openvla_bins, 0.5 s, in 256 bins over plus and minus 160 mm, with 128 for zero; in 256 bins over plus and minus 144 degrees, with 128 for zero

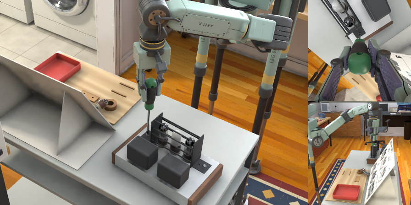R -11 -33 1287, -4 76 65, -95 18 -27, 31. Base. Camera 1037, 4 -76 -65

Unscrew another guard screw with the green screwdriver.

129 126 129 131 87 93 40 128 128 128
